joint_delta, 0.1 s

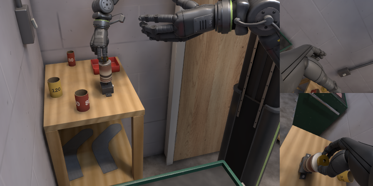R joints 84 82 -118 99 107 -34 -48, 415 -396 1020, -9 -12 -99, 63 76 -15, 25, tips 14 20 104, 21 58 105, 5 58 105, -8 34 50, -18 33 45. L joints 17 26 -13 135 48 -57 102, 477 57 1325, 17 -98 2, -95 -16 28, 81, tips 13 10 103, 18 -89 104, 3 -89 105, -11 -90 102, -24 -88 86. Torso joints 933. Base. Camera 811 508 1474, -45 -71 -54, -85 53 0

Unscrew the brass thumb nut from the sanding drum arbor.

R466443550405650330106485t500515496i498490497m500491497r500500499l500500499 L500500500500500500500500 B500500500
